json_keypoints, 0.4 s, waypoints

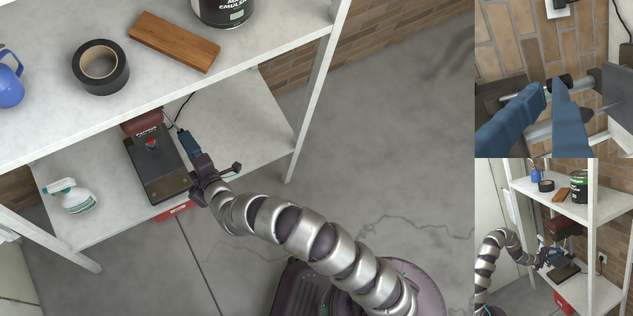R 705 -308 814, 70 -65 -31, -23 21 -95, 12. Camera 367 215 2319, 10 -32 -94, -95 -32 1
{"arm": {"points": [621.0, -230.7, 851.7, 708.3, -311.6, 829.3, 700.9, -304.9, 799.1]}}

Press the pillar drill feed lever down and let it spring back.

{"arm": {"points": [624.5, -233.7, 848.4, 711.7, -314.6, 826.1, 704.3, -307.9, 795.8]}}
